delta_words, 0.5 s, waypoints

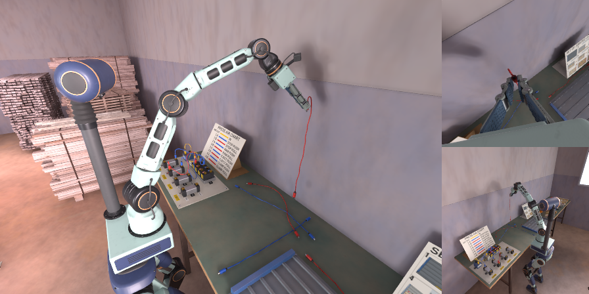R 325 204 806, 70 71 7, 10 0 -99, 12. Base. Camera 818, -1 43 90, 100 2 0

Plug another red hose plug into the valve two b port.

R left 2 close 12 B500499500
